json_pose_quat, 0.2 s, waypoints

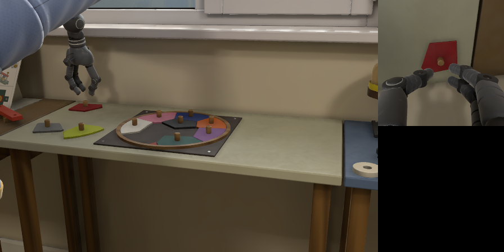R 775 368 70, 19 13 -97, -24 97 8, 31, tips 0 -27 177, 15 26 178, -15 26 178. Base. Camera -231 -1037 455, 72 63 -31, 65 -76 -2
{"arm": {"position": [0.775, 0.368, 0.070], "rotation": [0.100, -0.115, 0.987, 0.054], "gripper": 0.031, "thumb": [0.000, -0.027, 0.177], "index": [0.015, 0.026, 0.178], "middle": [-0.015, 0.026, 0.178]}, "base": [0.000, 0.000, 0.000]}

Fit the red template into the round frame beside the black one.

{"arm": {"position": [0.775, 0.368, 0.069], "rotation": [0.102, -0.115, 0.987, 0.056], "thumb": [0.000, -0.028, 0.177], "middle": [-0.015, 0.025, 0.178]}, "base": [0.000, 0.000, 0.001]}
